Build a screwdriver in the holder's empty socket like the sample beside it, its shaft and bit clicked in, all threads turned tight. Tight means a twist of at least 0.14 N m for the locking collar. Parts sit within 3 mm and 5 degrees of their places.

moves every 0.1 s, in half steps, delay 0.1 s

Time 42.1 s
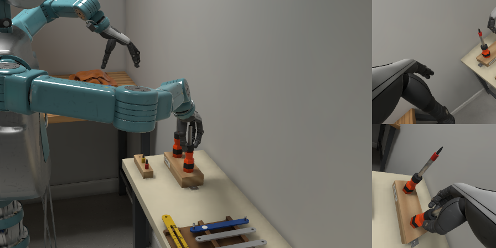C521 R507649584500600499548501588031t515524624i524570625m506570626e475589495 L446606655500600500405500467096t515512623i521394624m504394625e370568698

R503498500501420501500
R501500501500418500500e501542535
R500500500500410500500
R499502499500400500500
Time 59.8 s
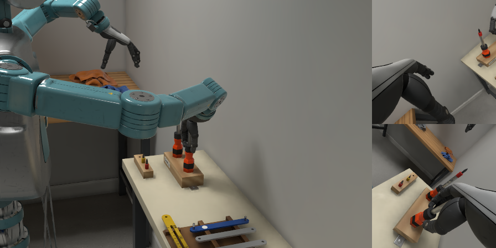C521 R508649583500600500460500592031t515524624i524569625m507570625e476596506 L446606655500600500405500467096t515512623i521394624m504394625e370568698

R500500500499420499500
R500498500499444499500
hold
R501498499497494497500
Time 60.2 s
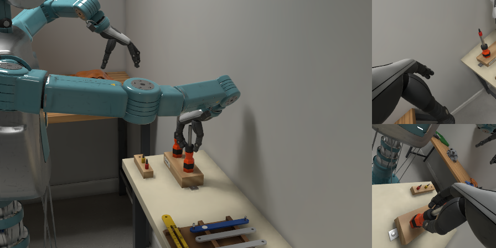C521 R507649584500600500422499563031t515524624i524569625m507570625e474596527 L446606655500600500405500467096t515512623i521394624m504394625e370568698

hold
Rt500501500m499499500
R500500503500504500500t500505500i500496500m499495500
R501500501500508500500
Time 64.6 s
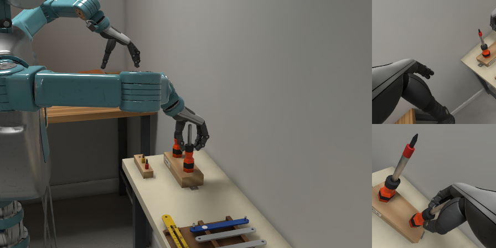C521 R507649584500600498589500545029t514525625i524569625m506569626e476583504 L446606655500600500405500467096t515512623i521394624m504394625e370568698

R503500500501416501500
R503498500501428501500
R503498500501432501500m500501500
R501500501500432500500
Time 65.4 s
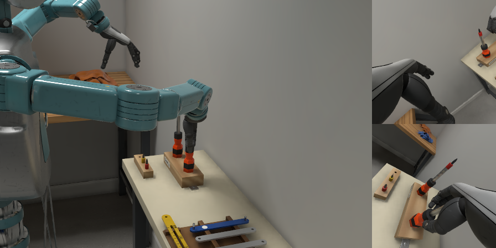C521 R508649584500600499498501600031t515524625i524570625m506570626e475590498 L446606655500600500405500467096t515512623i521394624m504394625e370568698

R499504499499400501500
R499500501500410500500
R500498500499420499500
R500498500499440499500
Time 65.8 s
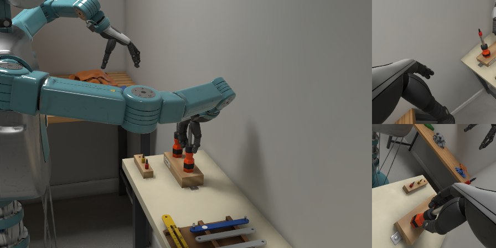C521 R507650583499600500436500577031t515524625i524570625m506570626e475597516 L446606655500600500405500467096t515512623i521394624m504394625e370568698

R501498501499470499500
hold
R501498499499498499500
hold
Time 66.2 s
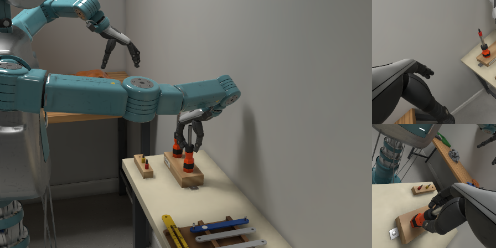C521 R507649583500600499422500562031t515524625i524570625m506570626e474595530 L446606655500600500405500467096t515512623i521394624m504394625e370568698

hold
hold
R500500500501504499500t500502500m500498500
R500500500501508499500t500506500i500496500m500494500
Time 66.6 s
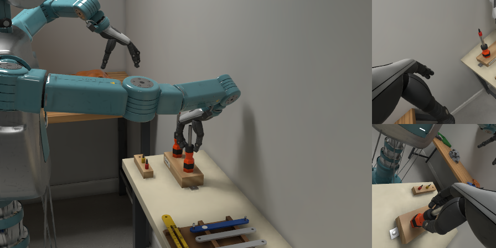C521 R507649584500600499422500562031t515524625i524570625m506570626e474595530 L446606655500600500405500467096t515512623i521394624m504394625e370568698

R500500500500510500500
R500500500500516500500t500505500i500496500m500494500
R500500500500542500500t500501500i500495500m500499500
R501502499500570500500t500500499e510508397
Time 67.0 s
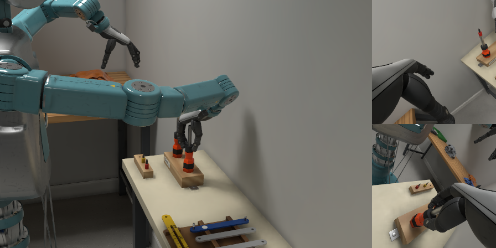C521 R507649584501600499429501571022t515529625i524566625m506565626e475596525 L446606655500600500405500467096t515512623i521394624m504394625e370568698

R500502497500586500500t501506498i499499499m500497498
R499500499501592499500t501511497i499498499m500494498
R500500500503594500500t502514497i499497499m500492497
R500498500503590500500e493474436
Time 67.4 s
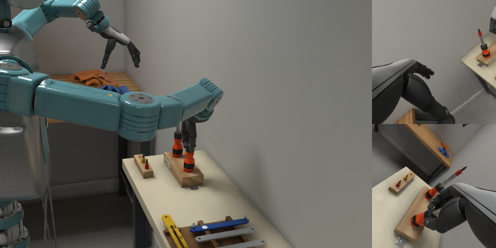C521 R507649583501600498484502599019t515530624i524564625m506565626e475597504 L446606655500600500405500467096t515512623i521394624m504394625e370568698

R499500501503586500500m500491497
R499500501503582500500t500511497i499496499
R499500501501582501500e500494494
R501500501501584501500
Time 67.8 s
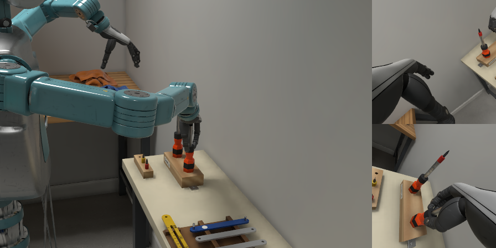C521 R507649584500600499544500590018t516531624i524564625m507565626e474592494 L446606655500600500405500467096t515512623i521394624m504394625e370568698

R501500501500588500500
R501500501501600499500
R501500501501614499500
R501500501501620499500e507510592
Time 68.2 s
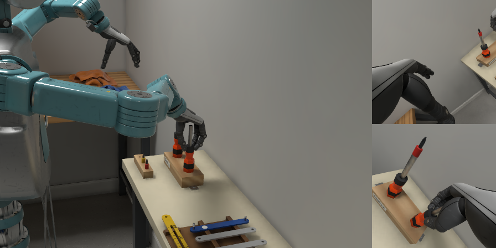C521 R507649584500600500591500542018t515531624i523564625m507565626e475593499 L446606655500600500405500467096t515512623i521394624m504394625e370568698

R503500500501622499500
R503500500499620499500
R501500501500620500500e484504615
R500502500500620500500e480470613
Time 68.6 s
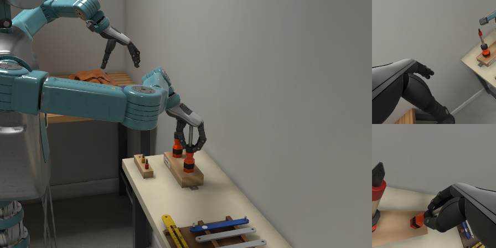C521 R507650584500600500590500457018t515531624i523564625m507565626e475597519 L446606655500600500405500467096t515512623i521394624m504394625e370568698

R500500500499612499500e474454605
R501498499499572499500
R501498499
Rt501509497i500498499
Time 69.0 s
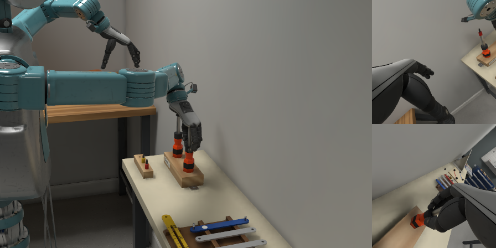C521 R507649584500600500546499411018t515531624i523563625m507565626e471591539 L446606656500600500405500467096t515512623i521394624m504394625e370568698

Rt501507498i500499499m499493497
hold
R500500500500498500500t500503499i500499500m500497499
R500500500500494500500t499500500i500500501m501500500
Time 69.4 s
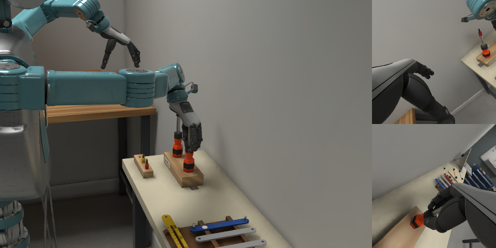C521 R507649584501600500547499412019t515530624i524564624m506565626e471591539 L446606655500600500405500467096t515512623i521394624m504394625e370568698

R500500500500492500500t500499500i500501500m501501500
R500498500500490500500t500499500i500502500m500502500e503490489
R500500500500458500500t500498500i500503500m500503500e514482466
R501500499500414500500t500497500i500504500m500504500
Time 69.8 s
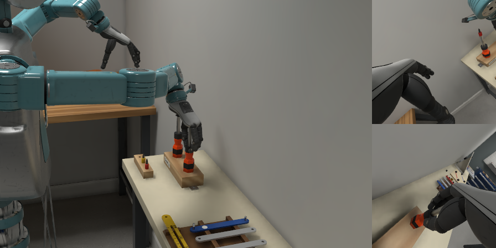C521 R507649584501600500554500416023t515528624i524565625m507567626e472591538 L446606655500600500405500467096t515512623i521394624m504394625e370568698

R500500497500388500500t500496500
R500498497500382500500i500502500m500502499e520472398
R499500499499382501500
R499500501499382501500
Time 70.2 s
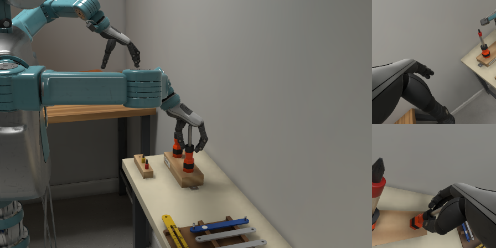C521 R507649584501600500598499480030t515524624i524569625m507570625e476586520 L446606655500600500405500467096t515512623i521394624m504394625e370568698

R500500500499382501500i500501500m499500500e497488404
R500500500500384503500
R501500501501398501500e492480441
R503500500501416501500
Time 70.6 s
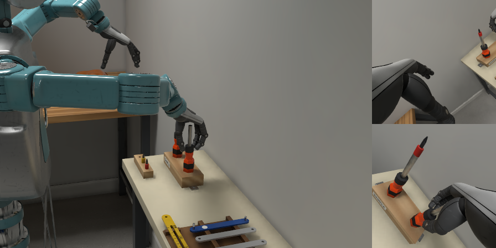C521 R507650584500600498580501560031t515524624i524570625m506570625e476583501 L446606655500600500405500467096t515512623i521394624m504394625e370568698

R503498500501426501500
R503498500501430501500
R503500500500432500500
R501500501501432499500e503544508
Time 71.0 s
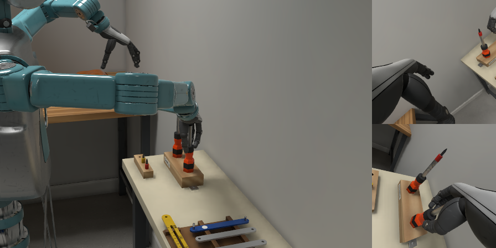C521 R507649584500600499537501593031t515524624i524570625m506570625e475581496 L446606655500600500405500467096t515512623i521394624m504394625e370568698

R499500501500430500500e501564516
R500500500500418500500e500576537
R500502500497404500500
R499502499500400500500
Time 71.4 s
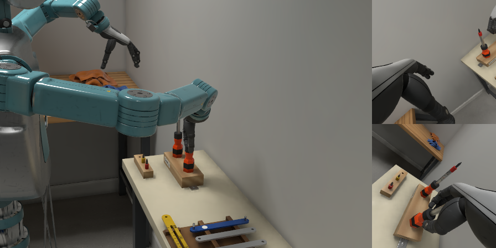C521 R507649584500600499483501599031t515524624i524570625m506570625e475593500 L446606655500600500405500467096t515512623i521394624m504394625e370568698

R499498501500408500500
R500500500499416499500
R500500500499436499500
R500500500499468499500
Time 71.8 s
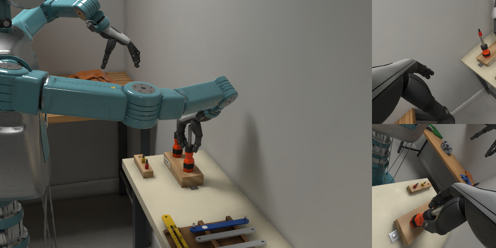C521 R507649584500600500427500569031t515524624i524570625m506570625e475596521 L446606655500600500405500467096t515512623i521394624m504394625e370568698

hold
hold
R501500499499500499500
R501500501499502499500t500505500i500496500m500495500
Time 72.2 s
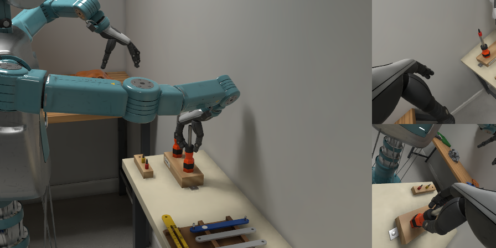C521 R507649584500600500422500562031t515524624i524570625m506570625e474595528 L446606655500600500405500467096t515512623i521394624m504394625e370568698

R500500500500506500500
R500500500500508500500t500505500i500496500m500495500
R500500500500510500500t500504500i500496500m500495500
R501500501499528499500t500499500i500496500
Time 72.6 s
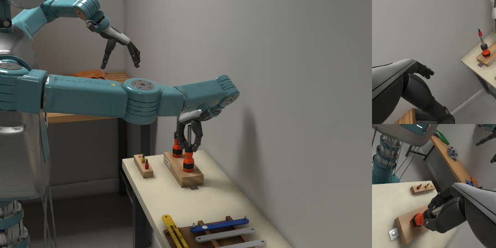C521 R507649584500600500425501566022t515528624i524566625m506565625e474596527 L446606655500600500405500467096t515512623i521394624m504394625e370568698

R501500501500560500500t500502499i499500500m500499499
R501500499501582499500t501508498i499499500m500499499
R500500497501592499500t502514496i499497499m500497498e500498390
R500500500503596500500t502513496i500495498m500495498
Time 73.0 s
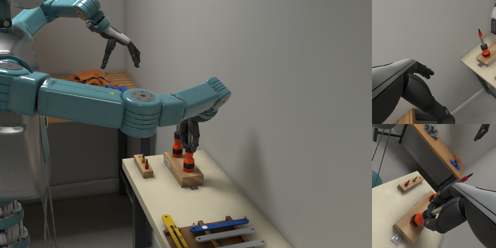C521 R508649584501600498461502592021t514529624i523565626m506564625e476598511 L446606655500600500405500467096t515512623i521394624m504394625e370568698

R500500503503594500500t502512497i500493498m500494498
R500498503503586500500
R499498501503582500500
R500500500503582500500
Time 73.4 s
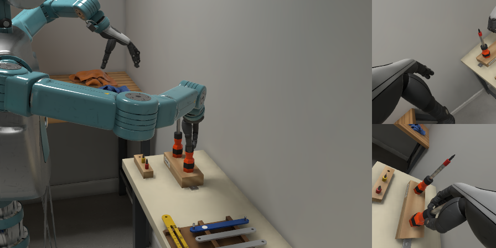C521 R508650584501600499525501597019t514530624i524564625m506563625e475594496 L446606655500600500405500467096t515512623i521394624m504394625e370568698

R501500501501584501500
R503500500500586500500
R503500500501594499500
R503500500501608499500
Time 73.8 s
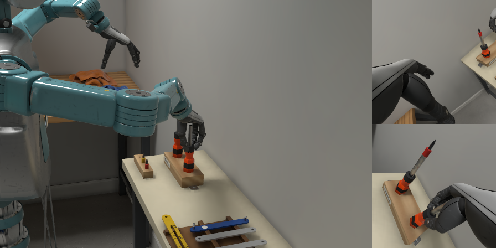C521 R507650584500600499576501565019t514530624i524564625m506563625e475592496 L446606655500600500405500467096t515512623i521394624m504394625e370568698

R503500500501618499500
R503500500500622500500t503512497e503512602
R503500500499622499500
R501500499499622499500e487512615
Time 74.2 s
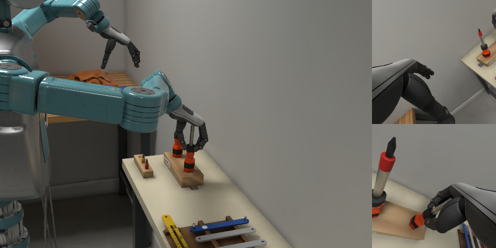C521 R508649584500600500599500487019t514530624i524564625m506563625e476595511 L446606655500600500405500467096t515512623i521394624m504394625e370568698

R499502496497622500500e481488612
R499502496499622501500e476460612
R500500497499592499500e477462585
R500498497499544499500
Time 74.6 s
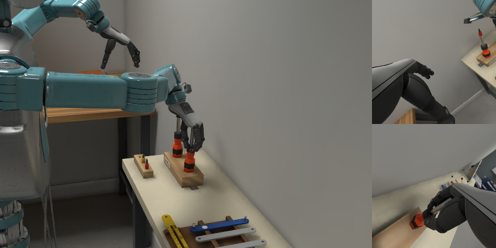C521 R508650584500600500555500417019t515530624i524564625m506563625e473593534 L446606655500600500405500467096t515512623i521394624m504394625e370568698

R500500497
R501500499500502500500
R501500499
Rt504512497i498494498
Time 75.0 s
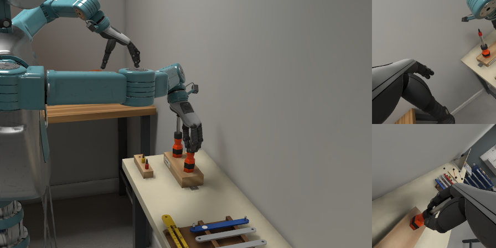C521 R508650584501600500546499411019t515530624i524564625m506563625e471591539 L446606655500600500405500467096t515512623i521394624m504394625e370568698

R501500499499498501500t502506499i499497499m500498499
R501500499499494501500t499500500i501500500m500501500
R501500499500492500500t499499500i501501500
R501500499500490500500t500499500i500502500m500502500
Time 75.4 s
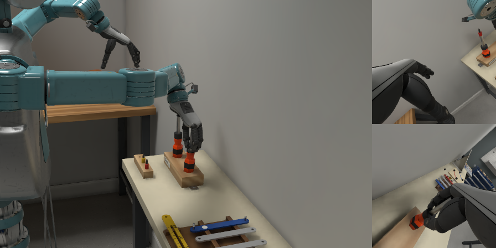C521 R508649583500600499548499413021t515529624i525565625m506564625e471591539 L446606655500600500405500467096t515512623i521394624m504394625e370568698

R500500500500464500500t500498500i500503500m500502500
R501500501500422500500t500497500i500504500m500504500e521478436
R500502500499394501500
R497500500499386501500i500501500
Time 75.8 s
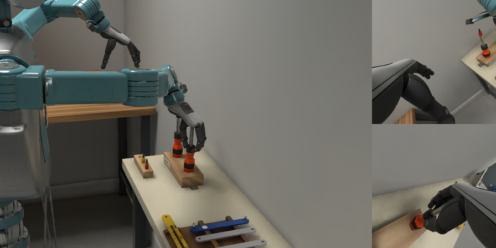C521 R508649584501600499578499438027t514526624i525569625m506567625e474588532 L446606655500600500405500467096t515512623i521394624m504394625e370568698

R497502503500386503500e514478401
R499500501500388503500
R497500500500388503500e500486407
R500498500501386501500m500501500
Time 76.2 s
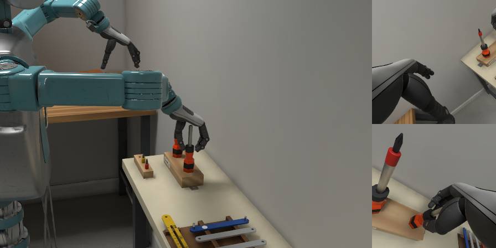C521 R508650584500600498599500516029t514525624i525569625m506568625e477584512 L446606655500600500405500467096t515512623i521394624m504394625e370568698

R500498500501394501500e492486432
R500500500501410501500m500501500e493482459
R501500501501422501500t501499500i499501500
R501500501501426501500m500501500
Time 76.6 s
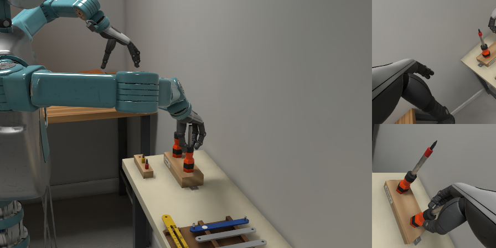C521 R507650584500600499563501577029t514525624i525569625m506569625e475581498 L446606655500600500405500467096t515512623i521394624m504394625e370568698

R504498499500430500500
R503498500500430500500
R501500501500426500500e501562516
R499500501500416500500e501580535
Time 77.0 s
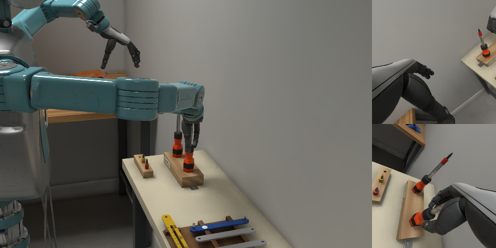C521 R508649584501600499517501599031t515524624i524570625m506570625e475584497 L446606655500600500405500467096t515512623i521394624m504394625e370568698

R499502499500412500500e500570557
R497502500500438500500
R499500501500474500500
hold
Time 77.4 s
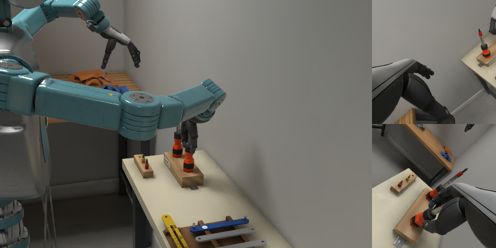C521 R507650584500600500468500595031t515524624i524570625m506570625e475597505 L446606655500600500405500467096t515512623i521394624m504394625e370568698

hold
R500500500500504500500t500502500i500498500m500498500
R500500500500508500500t500505500i500496500m500496500
R501500499499510499500t500505500i500496500m500496500
